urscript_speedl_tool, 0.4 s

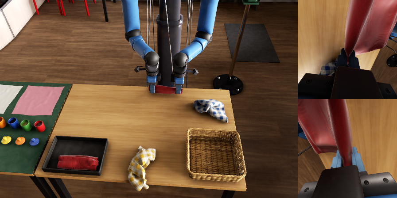R -13 1051 1101, 0 100 0, -11 0 -99, 22. L 136 1048 1083, 0 100 1, 11 -1 99, 9. Base. Camera 1156, -2 72 70, 100 3 0

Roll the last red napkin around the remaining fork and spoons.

speedl(in_tool([0.000, 0.000, -0.014, 0.00, 0.00, 0.00]), a=5) # right
rq_move(211) # right
speedl(in_tool([0.000, 0.001, -0.013, 0.00, 0.00, 0.00]), a=5) # left
rq_move(237) # left
set_base([0.000, 0.000, 0.000])
